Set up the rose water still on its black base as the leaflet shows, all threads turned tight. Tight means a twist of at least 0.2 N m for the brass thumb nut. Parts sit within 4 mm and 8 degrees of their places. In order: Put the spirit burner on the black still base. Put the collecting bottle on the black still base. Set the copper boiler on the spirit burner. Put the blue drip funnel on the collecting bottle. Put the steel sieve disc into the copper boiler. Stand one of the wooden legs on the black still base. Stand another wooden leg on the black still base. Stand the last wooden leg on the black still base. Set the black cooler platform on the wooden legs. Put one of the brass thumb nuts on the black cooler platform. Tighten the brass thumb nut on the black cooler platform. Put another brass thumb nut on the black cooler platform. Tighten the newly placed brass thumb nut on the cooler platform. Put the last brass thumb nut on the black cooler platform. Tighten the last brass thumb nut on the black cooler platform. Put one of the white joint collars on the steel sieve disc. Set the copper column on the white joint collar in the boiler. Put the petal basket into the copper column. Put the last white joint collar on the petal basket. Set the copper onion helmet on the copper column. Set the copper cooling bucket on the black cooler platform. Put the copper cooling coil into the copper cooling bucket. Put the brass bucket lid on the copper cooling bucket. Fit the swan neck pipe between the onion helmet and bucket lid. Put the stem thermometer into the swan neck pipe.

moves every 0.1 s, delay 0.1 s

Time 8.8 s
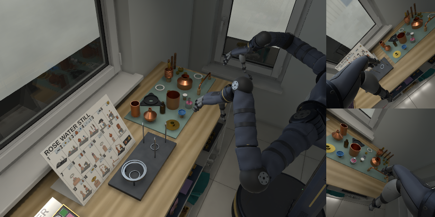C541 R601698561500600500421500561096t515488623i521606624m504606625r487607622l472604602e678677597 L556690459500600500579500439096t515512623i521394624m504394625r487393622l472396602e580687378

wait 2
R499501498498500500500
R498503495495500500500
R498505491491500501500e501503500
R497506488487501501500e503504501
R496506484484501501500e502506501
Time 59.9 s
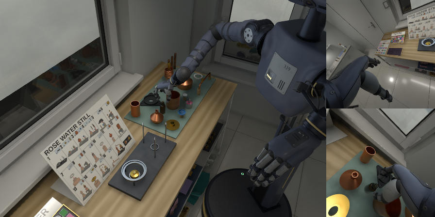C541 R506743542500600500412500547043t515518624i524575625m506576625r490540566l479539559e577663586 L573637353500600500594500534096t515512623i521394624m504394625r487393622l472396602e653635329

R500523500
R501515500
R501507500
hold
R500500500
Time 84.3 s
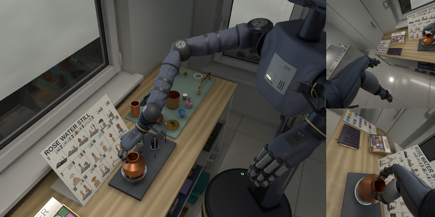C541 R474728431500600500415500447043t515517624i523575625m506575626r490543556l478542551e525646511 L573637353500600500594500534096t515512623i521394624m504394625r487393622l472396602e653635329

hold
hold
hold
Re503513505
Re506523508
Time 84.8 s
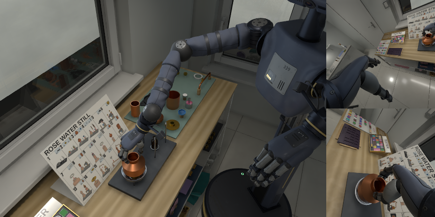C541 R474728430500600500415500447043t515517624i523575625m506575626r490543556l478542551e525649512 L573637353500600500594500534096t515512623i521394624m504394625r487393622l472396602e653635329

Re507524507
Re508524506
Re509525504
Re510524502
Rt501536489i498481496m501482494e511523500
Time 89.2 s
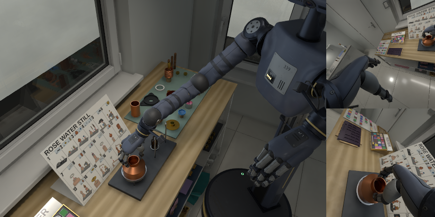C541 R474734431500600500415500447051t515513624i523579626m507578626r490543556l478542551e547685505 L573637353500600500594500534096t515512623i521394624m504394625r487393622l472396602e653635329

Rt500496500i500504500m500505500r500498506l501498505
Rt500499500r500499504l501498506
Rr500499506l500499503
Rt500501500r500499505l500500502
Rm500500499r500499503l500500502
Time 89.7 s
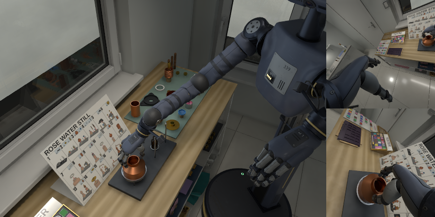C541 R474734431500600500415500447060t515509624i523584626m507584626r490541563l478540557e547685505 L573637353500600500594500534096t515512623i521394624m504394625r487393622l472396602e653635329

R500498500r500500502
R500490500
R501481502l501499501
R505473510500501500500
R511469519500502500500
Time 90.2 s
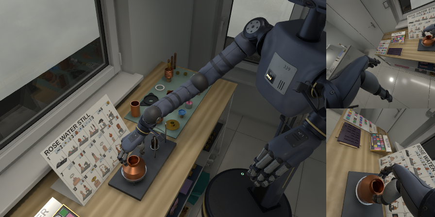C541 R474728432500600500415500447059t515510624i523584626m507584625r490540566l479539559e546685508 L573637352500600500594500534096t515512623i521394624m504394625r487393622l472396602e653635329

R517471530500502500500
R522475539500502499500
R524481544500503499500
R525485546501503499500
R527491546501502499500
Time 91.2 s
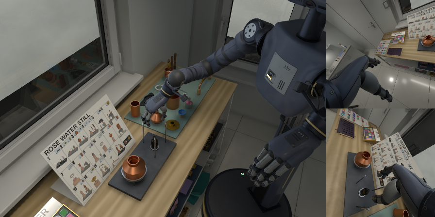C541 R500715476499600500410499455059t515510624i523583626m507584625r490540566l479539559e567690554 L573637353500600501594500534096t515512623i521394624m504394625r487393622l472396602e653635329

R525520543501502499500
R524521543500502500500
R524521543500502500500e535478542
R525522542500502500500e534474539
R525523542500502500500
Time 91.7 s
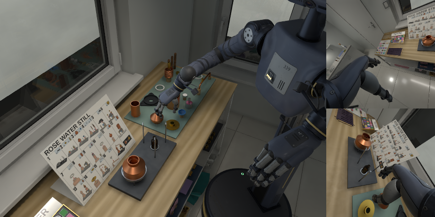C541 R514726500499600500409499459059t515510624i523583626m507584625r490540566l479539559e586681577 L573637353500600501594500534096t515512623i521394624m504394625r487393622l472396602e653635329

R524523542500502499500
R523523542500502499500
R523523542
R522523540501501500500
R520522536501501500500
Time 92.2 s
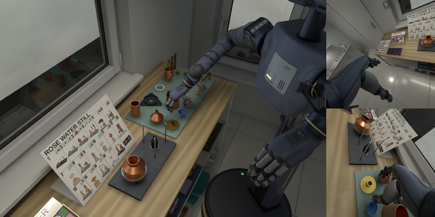C541 R527738523500600500408500462059t515510624i523583626m507584625r490540566l479539559e603665590 L573637353500600500594500534096t515512623i521394624m504394625r487393622l472396602e653635329

R515517526500501500500
R509512516
R504506507
R501502502
hold
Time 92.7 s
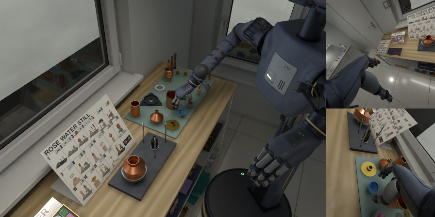C541 R533745533500600500407500463059t515510624i523583626m507584625r490540566l479539559e609662591 L573637353500600500594500534096t515512623i521394624m504394625r487393622l472396602e653635329

hold
R500506500
R499513500
R499517500
R499518499
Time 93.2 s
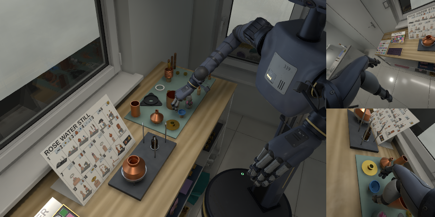C541 R532750533500600500407500463059t515510624i523583626m507584625r490540566l479539559e609666590 L573637353500600500594500534096t515512623i521394624m504394625r487393622l472396602e653635329

R500516500
R500511500
R500505500
hold
hold
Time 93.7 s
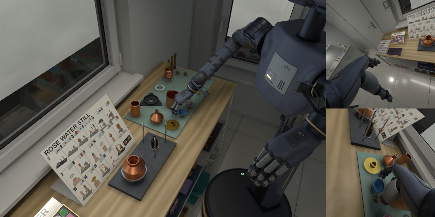C541 R532755533500600500407500463059t515510624i523583626m507584625r490540566l479539559e609669588 L573637353500600500594500534096t515512623i521394624m504394625r487393622l472396602e653635329

Rt500505500i500495500m500495500
hold
Rt500505500i500495500m500495500
Rt500504500i500495500m500495500
Rt500504500i500495500m500495500
Rt500504500i500495500m500496500
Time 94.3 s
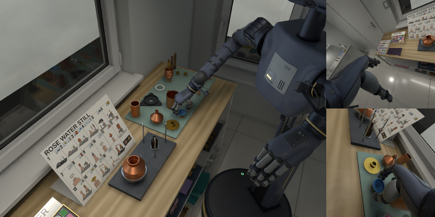C541 R532755533500600500407500463044t515517624i523575626m507576625r490540566l479539559e609669588 L573637353500600500594500534096t515512623i521394624m504394625r487393622l472396602e653635329

Rt500504500i500495500m500496500
Rt500504500i500494500m500496500
Rt500499500i500499500m500496500
Rt501504499i500498499m500499500
Rt501510498i500496499m500499499r500500498l500500498
Rt501514498i500494499m499497499r500500497
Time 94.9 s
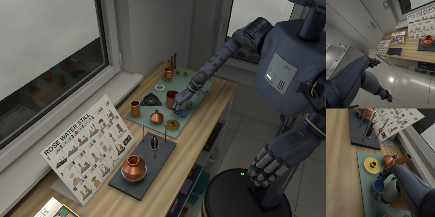C541 R532755533500600500407500463039t515519624i524572625m507572625r490540566l479539559e609669588 L573637353500600500594500534096t515512623i521394624m504394625r487393622l472396602e653635329

R500495500i499494499m499495499r500500497l501500497
R500487500i499493498r500500497
R497478497m500494498r500500497l501501498
R492472492500499500500i499493499r500500497l500500498
R483471484500496500500
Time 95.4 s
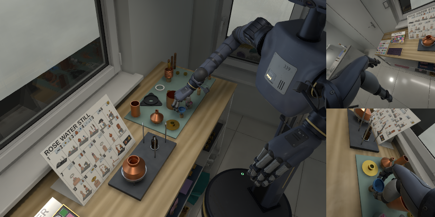C541 R531746532500600500407500462037t515519624i524571625m506572625r490540561l479540555e607665590 L573637353500600500594500534096t515512623i521394624m504394625r487393622l472396602e653635329

R473473474500494500500r500500497l500500498
R466476468500492499500
R464479466500489499500
R463481467500487500500r499501498l500501498
R463483467500485500500
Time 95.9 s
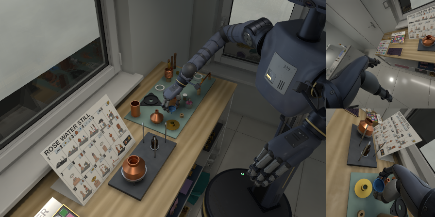C541 R513734515500600501416501446037t515519624i524571626m506572625r490540558l479540552e584665587 L572637353500600500594500534096t515512623i521394624m504394625r487393622l472396602e653635329

R465486464500484500500
R468488460499483501500r500502499l500501499
R473489456499482501500
R481492452499482500500
R489495450499484500500
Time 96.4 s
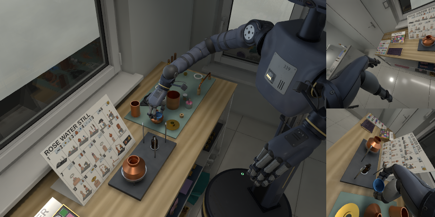C541 R497728492501600500438501422037t515519624i524571626m506572625r490542556l478542551e564675571 L573637353500600500594500534096t515512623i521394624m504394625r487393622l472396602e653635329

R495498452500486501500
R498500460500489501500
R499502472500493500500
R500502485499497500500
R500501495
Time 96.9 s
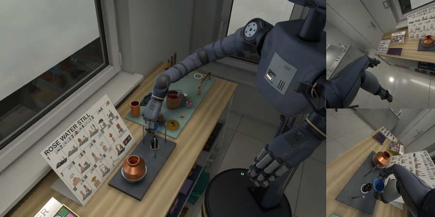C541 R496728473501600501453501412037t515519624i524571626m506572625r490542556l478542551e556681556 L573637352500600500594500534096t515512623i521394624m504394625r487393622l472396602e653635329

R500500499
hold
hold
R500501500
R500503500
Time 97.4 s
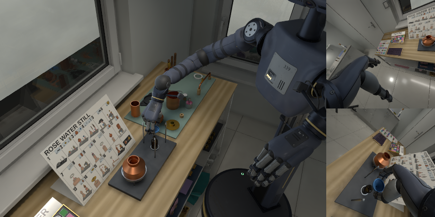C541 R496728473500600500453500412037t515519624i524571626m506572625r490542556l478542551e556681556 L573637353500600500594500534096t515512623i521394624m504394625r487393622l472396602e653635329

R500505500
R500506500
R501506500
R501506500
R500505500t500512498m501496499r500501500
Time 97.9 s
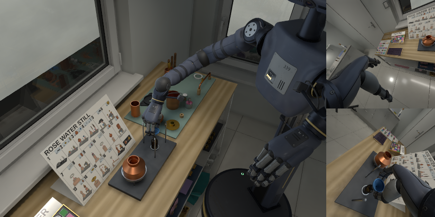C541 R496731473500600500453500412037t515519624i524571626m506572625r490542556l478542551e557682556 L573637353500600500594500534096t515512623i521394624m504394625r487393622l472396602e653635329

R500505500
R500504500
R500503500
R500503500
R501504500
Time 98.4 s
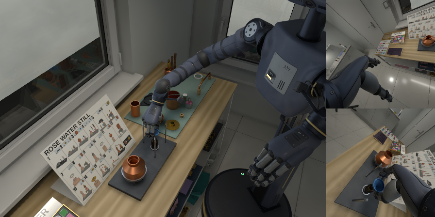C541 R496734473500600500453500412037t514520624i524571626m507572625r490543556l478542551e557683555 L573637353500600500594500534096t515512623i521394624m504394625r487393622l472396602e653635329

R501504500
R500505500
R500506500
R500506500
R500504500
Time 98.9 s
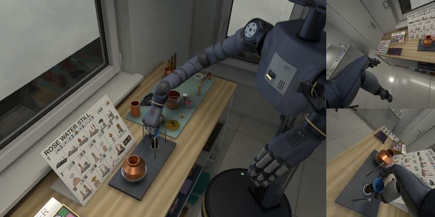C541 R496737473500600500453500412037t514520624i524571626m507572625r490543556l478542551e558684555 L573637353500600500594500534096t515512623i521394624m504394625r487393622l472396602e653635329

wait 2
Rt501506499i499496499m500497499
Rt501500500i500499500m500499500
Rt500499500i500502500m500502500
Rt500498500i500503500m500503500
Rt500497500i500504500m500504500
Rt500495500i500507500m500506500r500499502l500499501
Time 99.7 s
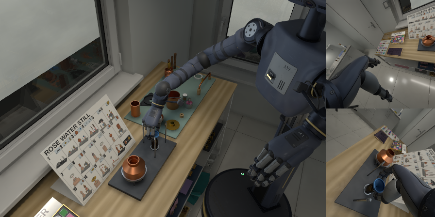C541 R496737473500600500453500412042t514517624i524574626m507575625r490543556l478542551e558684554 L573637353500600500594500534096t515512623i521394624m504394625r487393622l472396602e653635329

Rt501497500r500500504l501498505
Rr500499504l500499504
Rm499501500l500499502
Rr500497504l500499504
Rr500498504
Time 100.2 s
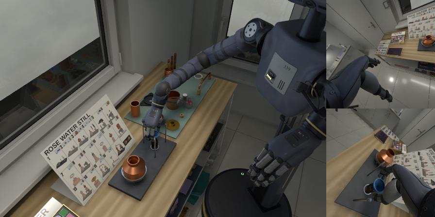C541 R496737473500600500453500412052t515514624i524580626m506580625r490542561l478540555e558684554 L573637353500600500594500534096t515512623i521394624m504394625r487393622l472396602e653635329

Rr500499505l501500504
R500496500r500500502
R500490500r500500501
R500486500
R500486500
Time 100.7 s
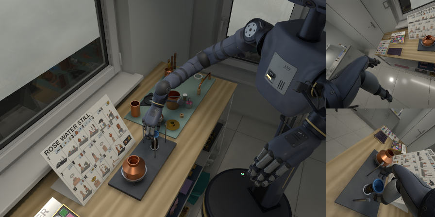C541 R496734473500600500453500412052t515513624i524580626m506580625r490540566l479539560e557683555 L573637353500600500594500534096t515512623i521394624m504394625r487393622l472396602e653635329

R500490500
hold
R500499501
hold
hold
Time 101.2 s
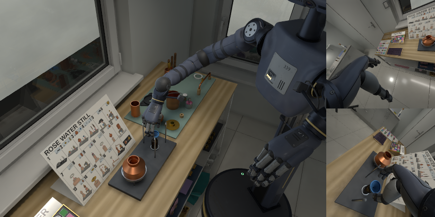C541 R496731473500600500453500412052t515513624i524580626m506580625r490540566l479539560e557682556 L573637353500600500594500534096t515512623i521394624m504394625r487393622l472396602e653635329

R500497501500502500500t500509500i500491500m500492500
R500494503500505500500t500512500i500488500m500488500
R501494508500510500500t500512500i500489500m500488500
R502495513500514500500t501510498i499495499m500496499l500500499
R502496517500516500500t500501500i500498500m500498500l500500501
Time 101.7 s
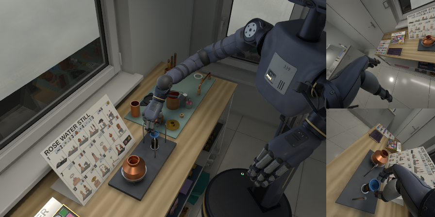C541 R496728476500600500441500420025t515527624i524567625m506568625r490540566l479539559e559682559 L573637353500600500594500534096t515512623i521394624m504394625r487393622l472396602e653635329

R502496520500517500500t500506499i500495499m500496499l500500499
R502497521500518500500t501519494i499488497m500489497r500501498l500500498
R502497521500518500500t500502500i500498500m500499500r500500501l501500500
R502496522500517500500t499492502i500505501m500504502r500500501l500500501
R503497523500517500500
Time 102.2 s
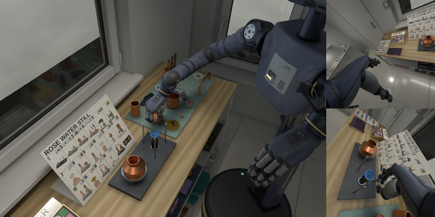C541 R497726488500600499417499444016t515533623i523563625m506564625r490540566l479539559e567682566 L573637353500600500594500534096t515512623i521394624m504394625r487393622l472396602e653635329

R503497523501518500500
R502497524501518500500
R501498524500517500500
R501498524500517500500
R500498525501518500500
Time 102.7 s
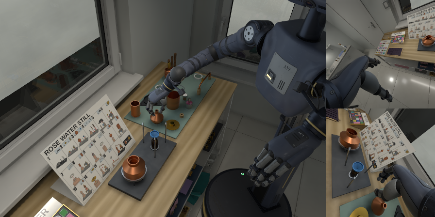C541 R498725501500600499403499475025t515527624i523566625m506567626r490540566l478539560e574682570 L573637353500600500594500534096t515512623i521394624m504394625r487393622l472396602e653635329

R500498525501518500500
R500499525500517500500
R499500526500517499500
R498500527501518499500
R497500527501518500500
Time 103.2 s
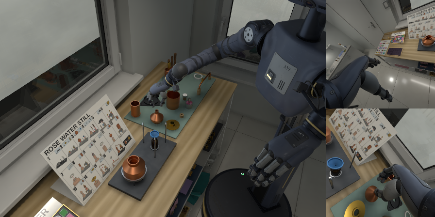C541 R498724516500600499400500509025t515527624i523566625m506567626r490540566l478539560e578682573 L573637353500600500594500534096t515512623i521394624m504394625r487393622l472396602e653635329

R497501528501518500500
R496502528500517500500
R496502529500517500500
R495502530501518500500
R496503530501518500500
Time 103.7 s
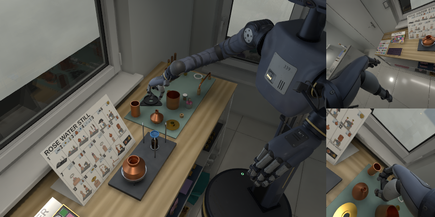C541 R496725532500600500409500542025t515527624i523566625m506567626r490540566l478539560e581683573 L573637353500600500594500534096t515512623i521394624m504394625r487393622l472396602e653635329

R498504532500518500500
R501504533500517500500
R505504534501517500500
R509504534501518500500e509498505
R513504534500518500500
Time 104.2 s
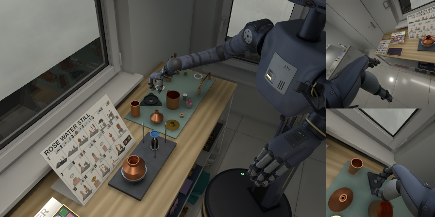C541 R497727550500600500428500570025t515527624i523566625m506567626r490540566l478539560e586684574 L573637353500600500594500534096t515512623i521394624m504394625r487393622l472396602e653635329

R519505534500518500500
R525506534500518499500
R531507533501517499500
R534508532501517500500
R536513531500517500500e531499504
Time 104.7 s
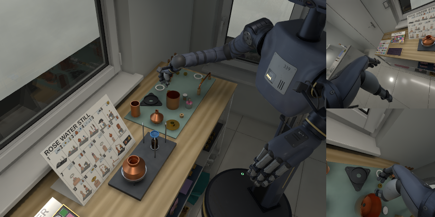C541 R512731569500600500456500590025t515527624i523566625m506567626r490540566l478539560e599684577 L573637353500600500594500534096t515512623i521394624m504394625r487393622l472396602e653635329

R535519530500516500500
R529527525501513500500
R522533518501511499500
R512529510500508499500
R504520503500504500500
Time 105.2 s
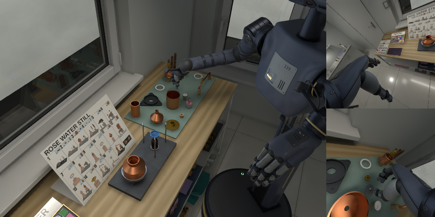C541 R526745580500600500478500597025t515527624i523566625m506567626r490540566l478539560e610687574 L573637353500600500594500534096t515512623i521394624m504394625r487393622l472396602e653635329

R501510501501502500500
hold
R500500499500500500500
hold
R500500500
hold
R500504500e499499502
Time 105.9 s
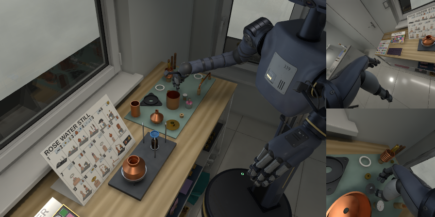C541 R526748580500600500479500598025t515527624i523566625m506567626r490540566l478539560e610688573 L573637353500600500594500534096t515512623i521394624m504394625r487393622l472396602e653635329

R500510500
R501515500
R501518500
R500517500
R500513500
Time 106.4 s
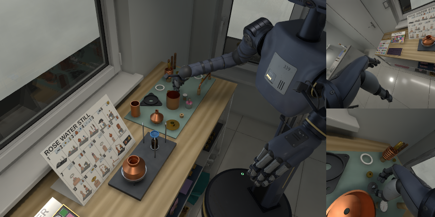C541 R527755580500600500479500598025t515527624i523566625m506567626r490540566l478539560e610690571 L573637353500600500594500534096t515512623i521394624m504394625r487393622l472396602e653635329

R500508500
hold
hold
hold
Rt500505500i500496500m500495500
hold
